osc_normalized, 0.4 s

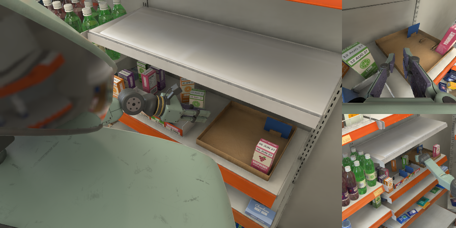R 697 -113 859, 41 -81 -42, -89 -46 0, 19. Base. Camera 70 -172 1417, 72 19 -67, 22 -97 -4

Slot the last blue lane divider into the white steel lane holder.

[0.092, -0.438, -0.022, 0.000, 0.000, -0.450, 0.68, 0.000, 0.000, 0.000]
